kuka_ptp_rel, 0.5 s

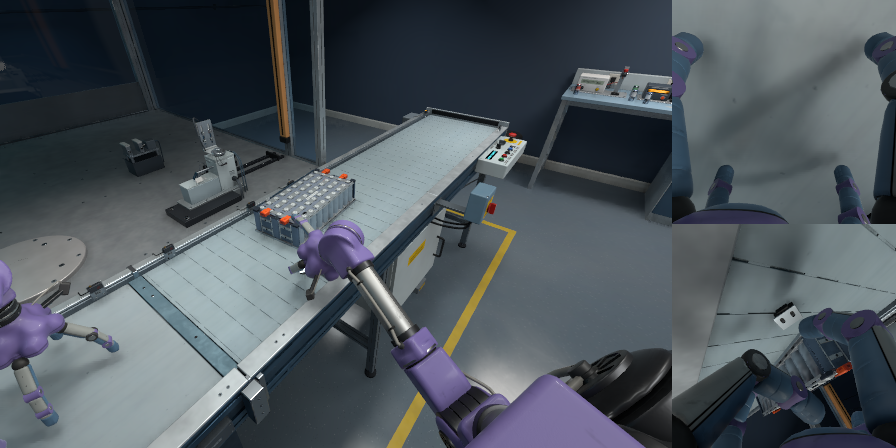R joints 14 16 100 36 -86 30, 713 -368 63, 67 -7 -74, 74 -1 67, 86, tips 0 34 121, 35 0 179, 0 140 160, -35 0 179. L joints 49 0 55 48 -131 138, 736 258 42, 0 0 -100, 0 -100 0, 195, tips 0 110 179, 110 0 179, 0 -110 179, -110 0 179. Camera 94 -48 696, 68 -44 -58, -55 -84 0

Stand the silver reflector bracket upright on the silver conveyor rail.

R: PTP_REL {A1 -0.34, A2 -8.61, A3 0.20, A4 -14.90, A5 2.61, A6 7.76}
R: GRIP(86.4)
